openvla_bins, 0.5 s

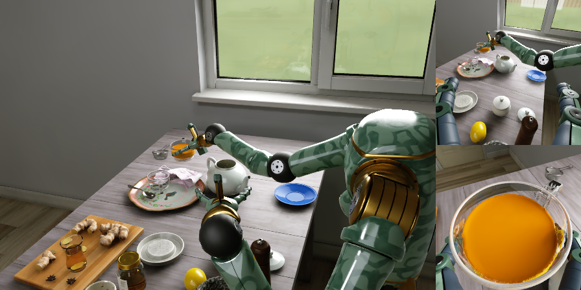R -116 16 1375, -63 28 72, 63 -35 69, 75, tips 0 -42 97, 0 44 96. L 10 89 794, 3 -30 95, 100 -5 -5, 83, tips 0 50 96, 0 -49 97. Camera 786, -5 -91 -41

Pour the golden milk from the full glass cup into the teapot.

178 128 148 130 122 127 184 128 128 128 128 128 128 128 128 128 128 128 128 255 128 128 128 128 128 128
